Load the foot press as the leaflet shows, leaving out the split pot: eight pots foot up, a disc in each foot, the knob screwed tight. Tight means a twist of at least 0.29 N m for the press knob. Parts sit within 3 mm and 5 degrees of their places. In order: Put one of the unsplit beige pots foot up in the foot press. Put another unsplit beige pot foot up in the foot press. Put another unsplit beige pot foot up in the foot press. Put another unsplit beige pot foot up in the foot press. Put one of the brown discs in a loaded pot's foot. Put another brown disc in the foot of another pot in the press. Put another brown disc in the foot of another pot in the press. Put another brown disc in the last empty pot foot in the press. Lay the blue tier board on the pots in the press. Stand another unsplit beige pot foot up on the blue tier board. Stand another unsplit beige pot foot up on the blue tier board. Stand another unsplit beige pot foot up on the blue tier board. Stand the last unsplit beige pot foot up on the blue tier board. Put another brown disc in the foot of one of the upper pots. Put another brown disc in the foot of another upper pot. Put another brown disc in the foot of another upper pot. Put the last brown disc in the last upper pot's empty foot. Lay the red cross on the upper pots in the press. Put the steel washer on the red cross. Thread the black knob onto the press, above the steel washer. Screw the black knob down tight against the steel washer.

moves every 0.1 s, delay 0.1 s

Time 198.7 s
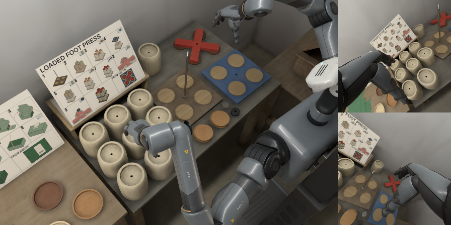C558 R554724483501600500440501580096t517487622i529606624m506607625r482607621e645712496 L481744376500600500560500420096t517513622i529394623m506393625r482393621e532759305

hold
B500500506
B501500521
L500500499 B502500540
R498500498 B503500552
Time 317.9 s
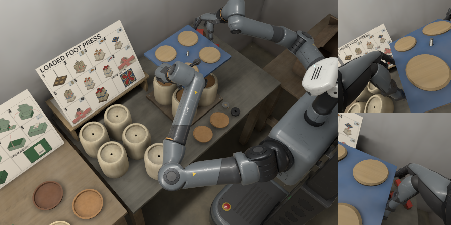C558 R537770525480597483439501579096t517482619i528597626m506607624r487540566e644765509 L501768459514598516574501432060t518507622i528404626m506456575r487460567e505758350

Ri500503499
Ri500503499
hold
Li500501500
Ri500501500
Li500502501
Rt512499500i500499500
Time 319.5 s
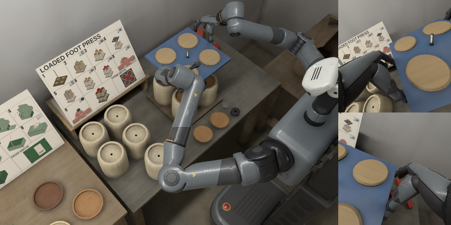C558 R537775525480597483439501579096t516482619i528597625m506607624r487540566e646767508 L501773459514598516574501432066t517513622i528405626m506456575r487460567e505761349

R497539493 L507539503
R497540493 L508540503i500499500
R496539494 L508539503
R496534494 L508534504i500500501
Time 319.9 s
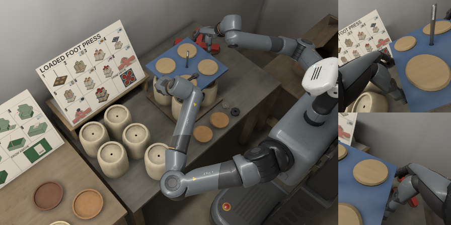C558 R538792525480597483439501580096t516482619i528597626m506607624r487540566e649775506 L501790459514598516574501432066t517513622i528404625m506456575r487460567e507768346

R497527494 L507528504
R497519493e501506497 L507519504
R496512494i500498500 L508512503t500501500i500499499
R496506494 L508506504i500497499
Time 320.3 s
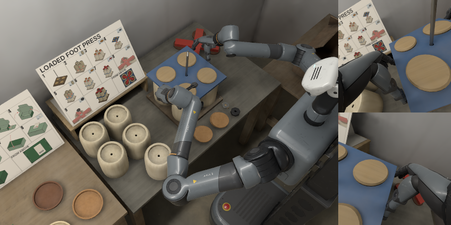C558 R538805525480597483439501580096t516482619i528597626m506607624r487540566e652780504 L501804459514598516573501432066t517513622i528405627m506456575r487460567e509774344

R496505494 L507505504i500496498
R496505494t514500500 L507505504i500496499
R496505494t513499500i500498501 L508504504i500496499
R496502494 L508502504
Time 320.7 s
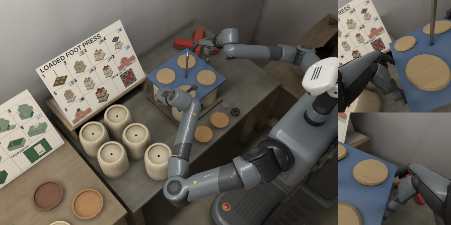C558 R538809525480597484440501580096t517482619i528597625m506607624r487540566e652781504 L501807459514598516573501432067t516513622i528403625m506456575r487460567e510775344

Lt501500500
R495502494 L507501504
Li500499500
Rt512500500 Lt501499500i500500499
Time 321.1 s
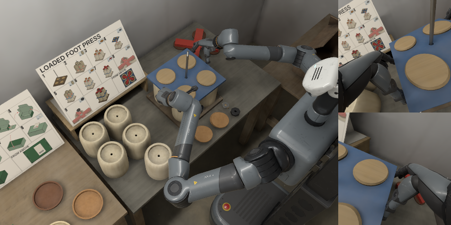C558 R538809525480597483440501580096t517481619i528596626m506607624r487540566e652781504 L501808459513598517573502432068t516513622i528401625m506456575r487460567e511776343

Ri500499500 Li500501500
Ri500499500
Ri500501500 Li500501501
Lt502500500i500502501
Rt511500500 Li500503501
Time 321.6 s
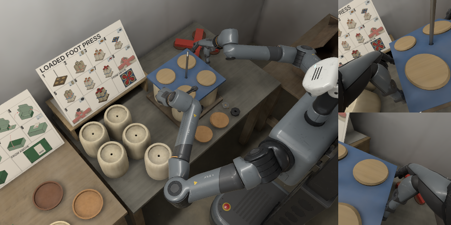C558 R538809525480597483440501580096t517481618i528596626m506607624r487540566e652781504 L501808459513598517573502432067t516512622i528402625m506456575r487460567e511776343

hold
Rt511501500i500501499 Lt502499500
hold
Ri500501500 Lt502498500
Ri500500501 Lt502497501
Lt502496501
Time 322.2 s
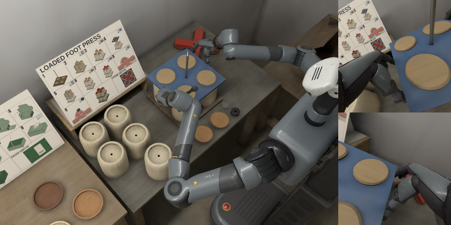C558 R538809525480597483439501580096t517482618i528598626m506607624r487540566e652781504 L501808459513598517573502432065t517511621i528403626m506456575r487460567e511776343

Rt510500501i500501499
Ri500502499 Li500501500
Ri500503498
Ri501506498
Ri501507497
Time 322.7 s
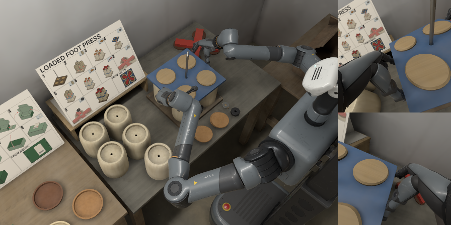C558 R538809525480596483439501580096t517481618i528598626m506607624r487540566e652781504 L501808459513598517573502432062t518508622i528403626m506456575r487460567e511776343

Ri501508497
Ri501509496 Li500502500
Ri501510496
Ri501510496
Rt509500500i501509496 Li500503501
Ri501508496 Lt501499500
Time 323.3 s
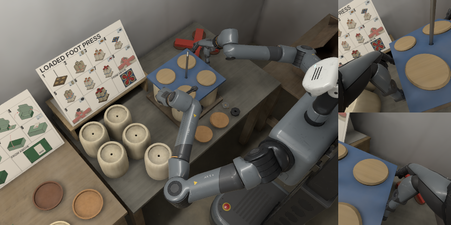C558 R538809525480596483439502580096t517482618i529604624m506607624r487540566e652781504 L501808459513598517573502432062t518508622i528403625m506456575r487460567e511776343

Li500504501
Ri501507497
hold
R496500495 L506501503
R498499497 L505501502i500504501
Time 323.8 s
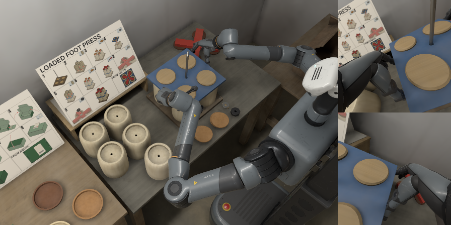C558 R538809525480596483439502580096t516482618i529608623m506607624r487540566e652781504 L501808459513598517573502432061t518507622i528404626m506456575r487460567e511776343

R499499498 L504500501e498494498
R500499499i500503499 L503500499e499495497
R501499500 L501500498t500502501
R503498501t507500501i500498501 L499500497t499504500
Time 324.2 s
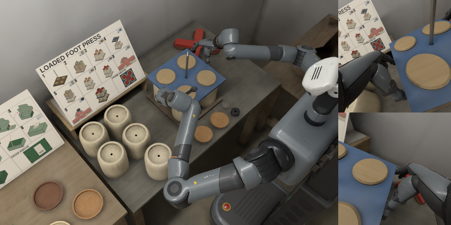C558 R538809525480596483439502579096t519482618i529610622m506607624r487540566e653781504 L501808459514598517572502431061t519507622i528405626m506456575r487460567e510774342

R504497503t505500501i500496502 L497499496t499504499i500502500
R505496504t502500500 L496498494t499503499
R505494504 L496495495i501492499
R504491503t497501501 L497491497i501489498
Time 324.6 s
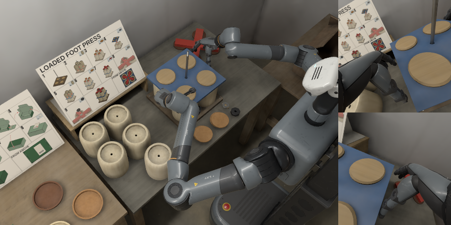C558 R540808526479596483440501580096t524482619i529607623m506607624r487540566e654780504 L499807457514597517571502430064t517512622i528407626m506456575r487460567e510773341

R502486502t494504502 L498485498i501490498
R501482501t494504502 L498481498
R501481501 L499482499
R501485501 L499485499
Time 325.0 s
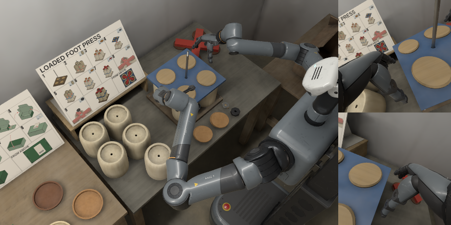C558 R541802527479596483440501580096t518486621i529607623m506607624r487540566e655778505 L498800456514598517571502430070t517513622i529397624m506456575r487460567e510771340

R501490501t499501501 L499491499
L500495500
L500498500
R500500500
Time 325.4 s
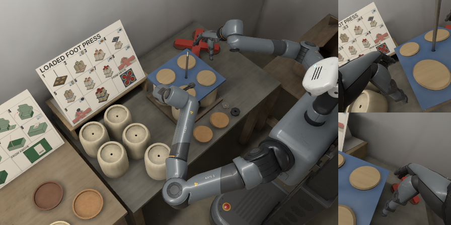C558 R541798528479596483440501580096t517488622i529607623m506607624r487540566e654777505 L498797456514598517571502430070t517513622i529397624m506456575r487460567e509769340

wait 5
Lm500500501
Lm500498513
Li500498499m500485534
Li500497499m500455545
Lm500446534
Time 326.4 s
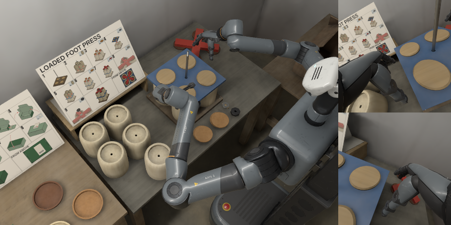C558 R541799528479596483440501580096t517487622i529607623m506607624r487540566e654777505 L498797456514598517571502430071t517513622i529397624m506454591r487460567e509769340

Lm500453514
hold
Lm500490499
hold
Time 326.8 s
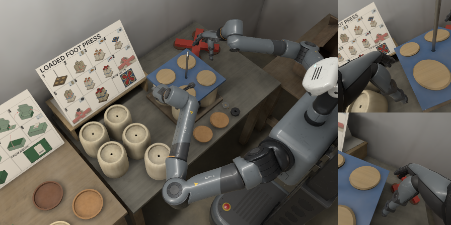C558 R541799528479596483440501580096t517487622i529607623m506607624r487540566e654777505 L498797456514598517571502430096t517513622i529394623m506397625r487460567e509769340

hold
Lm500499500
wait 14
R505498500501497501500 L498500499500499501500t499488502i499505501m500506500
R511497499502494501500 L495501498500498502500t499482502i499511501m500512500
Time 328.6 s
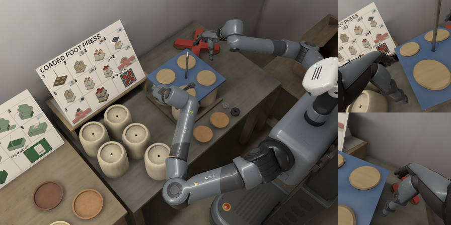C558 R541798528479596483440501580096t517487622i529607623m506607624r487540566e654777505 L498797456514598517571502430096t517512622i529394623m506393624r487460567e509769340

R519496499503491501500 L492502497500496503500t500483501i499512501m500512500
R525494499504489501500 L490502497501495504500t500488500i499512500m500512500
R531494498504486500500 L487502496500494505500t500488500i499512500m500512500
R534494498505483500500 L484503495500492506500t500486500i499512500m500512500
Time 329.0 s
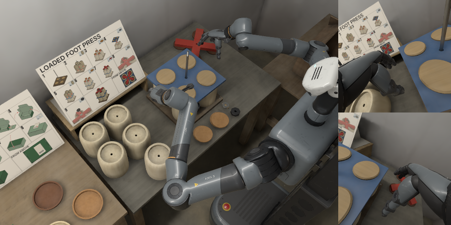C558 R550796528480597485429496571096t517487622i529607623m506607624r487540566e664775505 L494798455508598518575506434067t517492624i528410625m506409624r487460567e509769339

R535495498505483501500e543483493 L482504495500491506500t500486500i499512500m500512500
R536497498505483501500e542479491 L481504494500491507500t500490500i499512500m500512500
R536498498505483501500e540479488 L480503494501491508500t500498500i499511500m500512500
R536499498505482501500 L480504494501491508500t500499500i499505500m500505500
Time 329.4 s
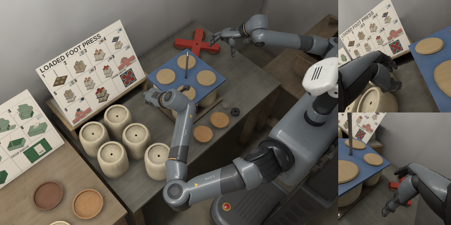C558 R566795527481598489414489550096t517487622i529607623m506607624r487540566e681768502 L486799452496598518582514445036t517477624i526425625m506424624r487460567e510770339

R536502499505482500500 L480505494500490507500t500502500i500501500
R536503500505483500500 L480504494500490507500t500496499i500502499m500501499r500500499e500502502
R536504499504483501500 L480504495500490508500t500499500i500502500m500502500r500499500e499500503
R536505498504483501500 L480505494500491508500t500497500i500502500m500502500e500503504
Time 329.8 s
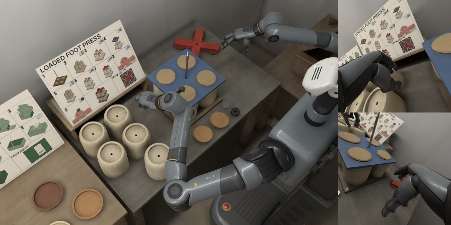C558 R582795527482598492405485526096t517487622i529607623m506607624r487540566e696759496 L476801449483597517587523457031t517477623i526430624m506428624r487460566e510772339

R536506498505483501500 L480504495500491507500t501492498i500505499m500504499r500500498
R535507498505483500500 L479504495500490507500t500499500i500501500m500501500r500501500
R532507499504485500500 L480504495500490508500t500502500i500499500
R527506499503487500500 L480505494500491508500r500500501
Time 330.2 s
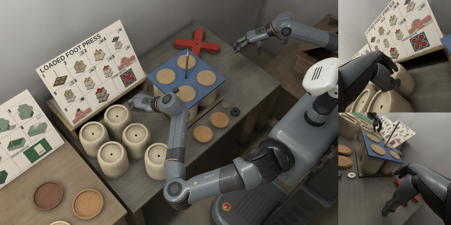C558 R597798527482598496402482500096t517487622i529607623m506607624r487540566e705761488 L467803447470594514590533470025t517473623i525433624m506431624r487460566e510773341

R520505499502490500500 L482504495501492507500
R513503499502494499500 L484504496501492506500
R507502500501497499500 L486503496500493505500
R503501500 L488502497500495504500
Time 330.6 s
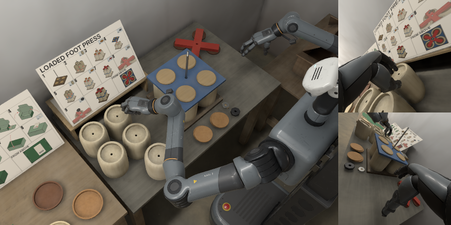C558 R604800526482598498403482487096t517487622i529607623m506607624r487540566e709766484 L459804445460591510589542481029t517476623i526431624m506431624r487460566e510776344

L492502498500496503500
L495502499500498502500
L497500499500499501500
hold
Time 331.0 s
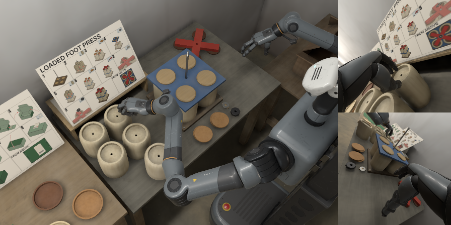C558 R605800527482598497403482487096t517487622i529607623m506607624r487540566e709766483 L456805444456589508588545485029t517476623i526431624m506431624r487460566e511777346

hold
hold
L500509500500500501500
L499517499
L499520499e502504500
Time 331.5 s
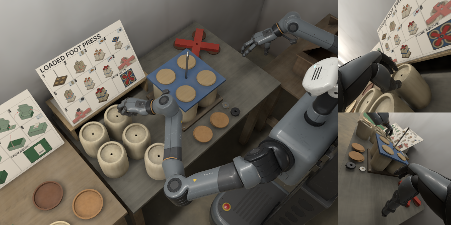C558 R605800527482598497403482487096t517487622i529607623m506607624r487540566e709766484 L456806444455589508588546485029t517476623i526431624m506431624r487460566e511778346

L499517499e501502501
L500514500
L500511500499500500500
L500507500
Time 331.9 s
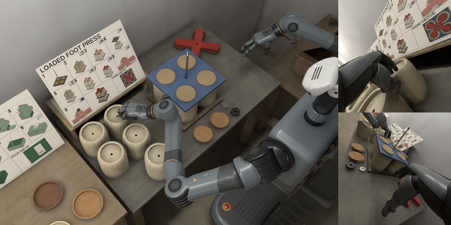C558 R605800527482598497403482487096t517487622i529607623m506607624r487540566e709766484 L455814443455589508588546485029t517476623i526431624m506431624r487460566e512779346

L501503500500500500500
hold
Lt500498500i500502500m500502500
Lt500496500i500504500m500504500
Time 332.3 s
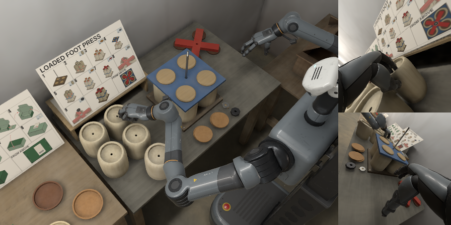C558 R605800527482598497403482487096t517487622i529607623m506607624r487540566e709766484 L455815443455589507588546485029t517476623i526431624m506431624r487460566e512780346

Lm500504500
Lt500496500i500504500m500504500
Li500504500m500504500
Lt500500501i500504500m500504500
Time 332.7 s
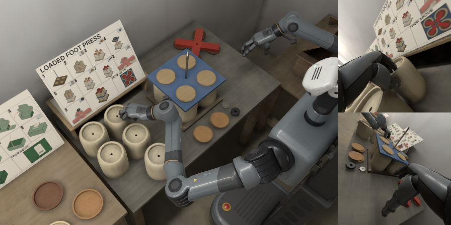C558 R605800527482598497403482487096t517487622i529607623m506607624r487540566e709766483 L456815443455589507588546485020t517472623i525435624m506435624r487460566e512780346

Lt500502500i500504500m500505500
Li500502500m500505500
Li500499500m500503500
Lt501491498i500503499m500503498
Lt501483496i499507498m500507496r500500497
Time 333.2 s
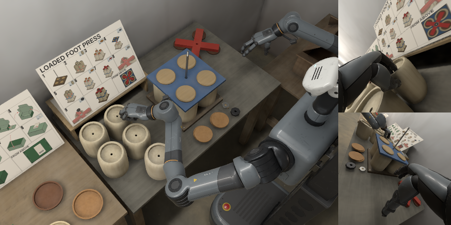C558 R605800527482598497403482487096t517487622i529607623m506607624r487540566e709766484 L455815443454589507588546485019t517473623i525438625m506438625r487460566e512780346

Lt502479494i499510497m500510495
Lr500500497
Li499510497r500500497
Lr500500497
Lr500500497
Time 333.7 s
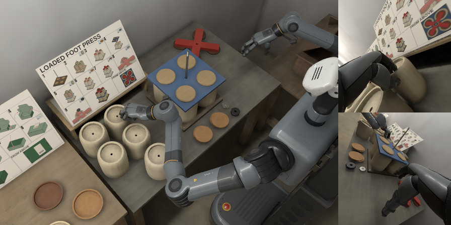C558 R605800527482598497403482487096t517487622i529607623m506607624r487540566e709766484 L456815443455589507588546485014t517469623i525439624m506438624r487460562e512780346

Lr500500497
hold
L499498500r500499498
L499494500
L500488500
L501481500r500499499
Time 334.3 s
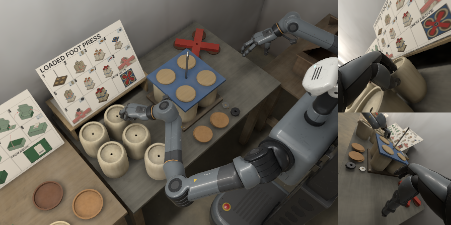C558 R605800527482598497403482487096t517487622i529607623m506607624r487540566e709766483 L455815443455589507588545485014t517469623i525440625m506439624r487459558e512780346

L506478503
L511476508
L516475511
L518472513e496494513
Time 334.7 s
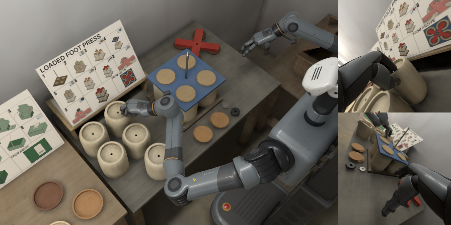C558 R605800526482598497403482487096t517487622i529607623m506607624r487540566e709766484 L458807445455589507588545485014t517469623i525439625m506439624r487458557e511778347

L520470515e495493516
L522467516e496494520
L525464518e497496522
L527461519500502501500e496491524
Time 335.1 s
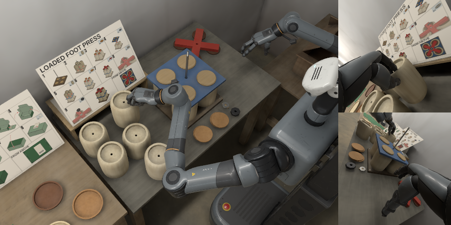C558 R605800527482598497403482487096t517487622i529607623m506607624r487540566e709766484 L466794451455589507588545485014t517469623i525439625m506439624r487458557e509776354

L527460520500504501500
L527459520500506500500
L527458520500507500500
L526458520500507501500
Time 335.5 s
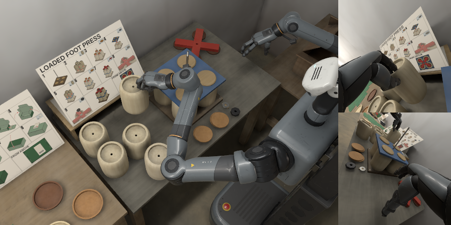C558 R605800527482598497403482487096t517487622i529607623m506607624r487540566e709766484 L477778460456589510587545481014t517469623i525439625m506439624r487458557e508772364

L525458521500507501500e499483525
L523459521500507501500e500481525
L517463519501506501500e501482523
L511468517501505500500e501484518
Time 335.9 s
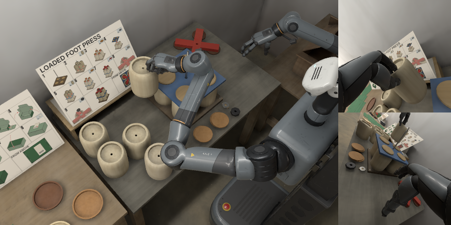C558 R605800527482598497403482487096t517487622i529607623m506607624r487540566e709766484 L488760469456589514584546471014t517469623i525440625m506439624r487458557e507765375

L510475518500505500500
L512482522500505501500
L520491528501505501500
L527496533501506501500
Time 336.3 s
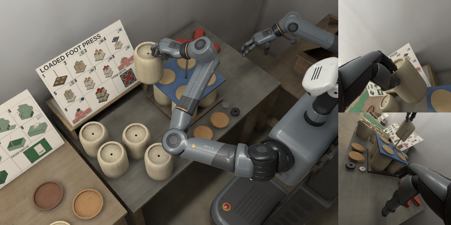C558 R605800527482598497403482487096t517487622i529607623m506607624r487540566e709766484 L492750478458589517582545465014t517469623i525439625m506439624r487458557e509759384

L533500536501506501500e513494529
L536503537501507501500e514494528
L538508534500507500500e516498527
L539513530500507500500e517502525
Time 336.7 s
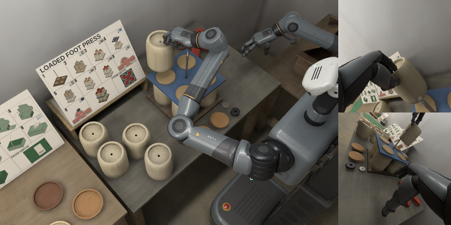C558 R605800527482598497403482487096t517487622i529607623m506607624r487540566e709766484 L506750494459589521578546458014t517469623i525440625m506439624r487458557e514757396

L540517526e518504523
L539521521501502501500i499510496m500508497r500499499e517506519
L536522514
L530521509
